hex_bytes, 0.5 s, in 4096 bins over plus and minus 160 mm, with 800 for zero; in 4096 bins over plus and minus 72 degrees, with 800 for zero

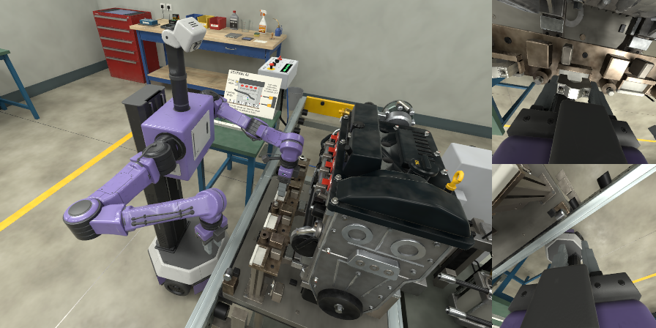R -76 745 493, 0 100 1, -69 0 -72, 30. L 187 709 748, 0 100 0, -35 0 -94, 59. Base. Camera 920, 3 62 78, 100 -5 0

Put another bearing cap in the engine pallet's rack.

800800800800800800AFA8048038838008008007A4800800800
